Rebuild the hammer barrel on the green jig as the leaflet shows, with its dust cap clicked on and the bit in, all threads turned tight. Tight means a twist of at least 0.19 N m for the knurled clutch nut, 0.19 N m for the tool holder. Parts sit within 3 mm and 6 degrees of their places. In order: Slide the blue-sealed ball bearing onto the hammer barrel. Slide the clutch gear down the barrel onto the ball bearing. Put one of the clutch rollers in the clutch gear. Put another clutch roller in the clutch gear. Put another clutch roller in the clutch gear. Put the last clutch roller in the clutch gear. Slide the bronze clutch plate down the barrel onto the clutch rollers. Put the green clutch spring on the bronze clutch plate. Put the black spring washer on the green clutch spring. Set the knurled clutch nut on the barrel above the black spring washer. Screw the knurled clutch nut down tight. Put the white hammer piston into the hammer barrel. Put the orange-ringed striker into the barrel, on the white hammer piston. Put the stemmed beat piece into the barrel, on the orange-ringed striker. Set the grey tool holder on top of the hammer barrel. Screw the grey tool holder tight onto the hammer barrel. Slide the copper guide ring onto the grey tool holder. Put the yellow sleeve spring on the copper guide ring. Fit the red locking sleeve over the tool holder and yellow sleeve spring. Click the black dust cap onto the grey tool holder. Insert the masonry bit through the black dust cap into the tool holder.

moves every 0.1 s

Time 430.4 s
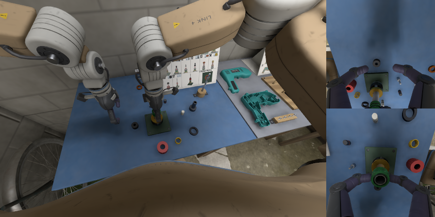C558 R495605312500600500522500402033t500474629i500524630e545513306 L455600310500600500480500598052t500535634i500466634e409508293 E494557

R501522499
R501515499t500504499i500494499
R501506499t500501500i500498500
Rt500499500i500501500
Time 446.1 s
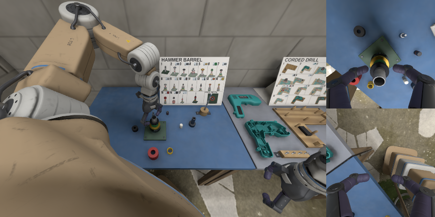C548 R586608263500600500441500419046t500468630i500531631e612514223 L489609335501600499559500581052t500534633i500466633e442517349 E543548

L481497552497479494500e455512493
L485504560497473493500
L490509564497468491500
L494514565499465490500
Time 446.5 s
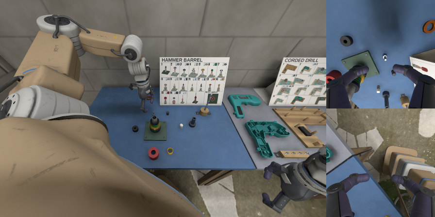C548 R586609263500600500441500419046t500468630i500531631e612514223 L483611359513599495525501597051t500534633i500467632e426524347 E543548

L495516564501465490500
L496516565502464489500
L497516564503465489500
L498516565505464490500
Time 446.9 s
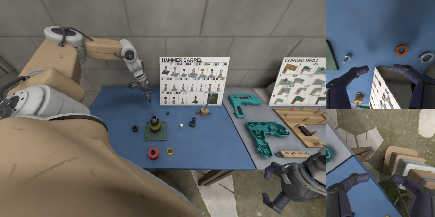C548 R587608263500600500441500419046t500468630i500531631e612514222 L482619387527596506475502597051t500534633i500467632e426530348 E543548

L498516565506464490500
L498515561507466491500
L499514557508468492500
L500510542507476494500
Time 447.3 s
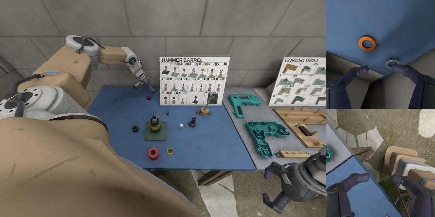C548 R587608263500600500441500419046t500468630i500531631e612514222 L481626414531591527432501574051t500534633i500467632e434537350 E543548

L501506528506483496500
L502502513504491498500
L502500504
L501499499
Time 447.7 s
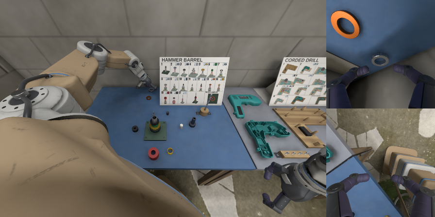C548 R586608263500600500441500419046t500468630i500531631e612514222 L480628423529589536422500562051t500534633i500467632e438541351 E543548

hold
hold
hold
L501497498
hold
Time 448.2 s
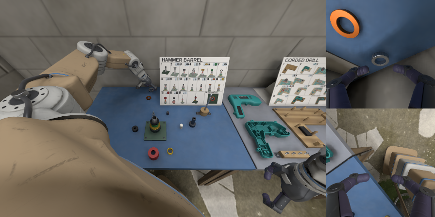C548 R586609263500600500441500419046t500468630i500531631e612514222 L481628423529588537422500562051t500534633i500467632e438541351 E543548

hold
hold
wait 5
L500504498
L500510497
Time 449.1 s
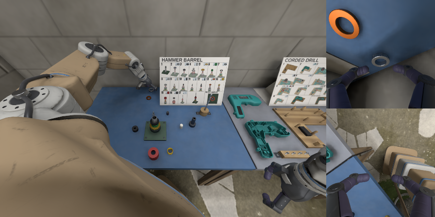C548 R586608263500600500441500419046t500468630i500531631e612514222 L481629423529588537422500562051t500534633i500467632e438541351 E543548

L499511497
L499509497t500494497i500506498
L500505497t500488497i500512498
L500502498t500489498
